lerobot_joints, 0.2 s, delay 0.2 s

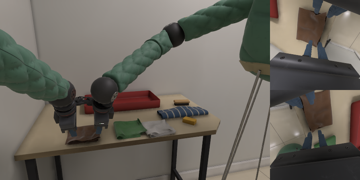R joints 70 -14 -113 85 45 -87 49, 556 369 65, 48 -11 -87, 76 -44 47, 22. L joints 49 79 -88 114 57 -31 -70, 599 453 64, 39 -28 -88, -79 40 -47, 19. Torso joints 865. Base. Camera -55 697 417, 73 -62 -28, -65 -76 0
{"right_j1.pos": 69.5, "right_j2.pos": -14.3, "right_j3.pos": -112.9, "right_j4.pos": 84.9, "right_j5.pos": 45.1, "right_j6.pos": -87.3, "right_j7.pos": 49.1, "right_grip.pos": 20, "left_j1.pos": 48.8, "left_j2.pos": 78.6, "left_j3.pos": -87.8, "left_j4.pos": 114.4, "left_j5.pos": 57.1, "left_j6.pos": -31.3, "left_j7.pos": -70.0, "left_grip.pos": 18, "t1.pos": 865.4, "forward.pos": 0.0, "left.pos": 0.0, "turn_left.pos": 0.0}

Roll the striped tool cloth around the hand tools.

{"right_j1.pos": 70.6, "right_j2.pos": -13.3, "right_j3.pos": -110.1, "right_j4.pos": 87.0, "right_j5.pos": 48.8, "right_j6.pos": -87.0, "right_j7.pos": 48.0, "right_grip.pos": 20, "left_j1.pos": 51.2, "left_j2.pos": 80.1, "left_j3.pos": -87.3, "left_j4.pos": 116.6, "left_j5.pos": 61.9, "left_j6.pos": -37.7, "left_j7.pos": -72.7, "left_grip.pos": 20, "t1.pos": 865.5, "forward.pos": -0.1, "left.pos": 0.0, "turn_left.pos": 0.0}
